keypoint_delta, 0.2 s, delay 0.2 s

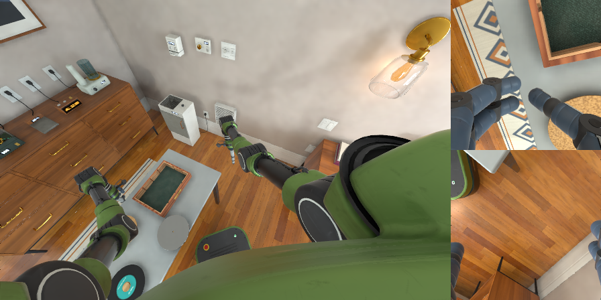R 30 864 536, 0 100 0, -32 0 95, 126, tips 0 -75 146, 12 74 147, -12 74 147. L -595 869 252, -13 98 17, 66 21 -72, 8, tips 0 11 144, 12 -14 146, -12 -14 146. Base. Camera 1010, 0 84 54, 100 0 0

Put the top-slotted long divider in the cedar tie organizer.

L462511386492501495481497495t500504502i500499501m500499501 B500500500
